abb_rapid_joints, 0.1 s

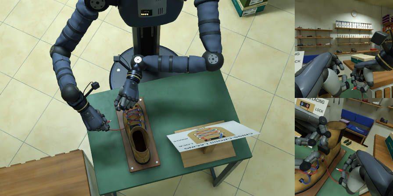R joints 20 40 -5 105 65 -75 8, 540 -259 117, -4 40 -91, 96 27 8, 0, tips 18 37 106, 19 53 108, 7 44 66, -11 42 58, -22 40 53. L joints 70 2 -99 102 -19 -77 129, 509 -211 197, 54 -64 -55, -78 -13 -61, 6, tips 17 -32 106, 18 -62 108, 6 -43 74, -10 -40 66, -21 -39 59. Torso joints 702. Base. Camera 1085 -153 1589, -40 5 -92, 14 99 -1
T_ROB_R: MoveAbsJ [19.9,39.9,-4.7,104.5,65.3,-74.9,8.2], vmax, fine, tool0;
T_ROB_R: g_MoveTo 0.0;
T_ROB_R: Set_thumb [18.0,36.8,106.0];
T_ROB_R: Set_index [19.0,53.3,108.0];
T_ROB_R: Set_middle [6.9,44.3,65.7];
T_ROB_R: Set_ring [-10.5,42.1,58.4];
T_ROB_R: Set_little [-22.0,40.4,53.2];
T_ROB_L: MoveAbsJ [69.7,1.9,-99.1,102.2,-19.1,-76.8,128.9], vmax, fine, tool0;
T_ROB_L: g_MoveTo 5.6;
T_ROB_L: Set_thumb [16.9,-32.1,106.4];
T_ROB_L: Set_index [17.8,-62.0,107.7];
T_ROB_L: Set_middle [6.3,-43.3,74.0];
T_ROB_L: Set_ring [-9.6,-40.3,65.6];
T_ROB_L: Set_little [-21.1,-38.7,59.2];
Set_torso [702.5];
Set_base [0.0,0.0,0.0];

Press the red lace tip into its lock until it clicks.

T_ROB_R: MoveAbsJ [19.9,40.3,-3.2,111.2,61.2,-76.5,16.7], vmax, fine, tool0;
T_ROB_R: Set_thumb [18.8,42.3,103.5];
T_ROB_R: Set_index [20.0,47.2,104.6];
T_ROB_R: Set_middle [6.8,44.4,64.2];
T_ROB_R: Set_ring [-10.5,43.1,56.8];
T_ROB_R: Set_little [-21.7,41.1,51.7];
T_ROB_L: MoveAbsJ [69.5,1.7,-99.2,101.7,-19.3,-76.6,129.0], vmax, fine, tool0;
T_ROB_L: g_MoveTo 6.2;
T_ROB_L: Set_thumb [17.2,-32.5,106.3];
T_ROB_L: Set_index [17.3,-61.9,107.6];
T_ROB_L: Set_middle [6.3,-43.2,74.0];
T_ROB_L: Set_little [-20.8,-38.7,59.4];
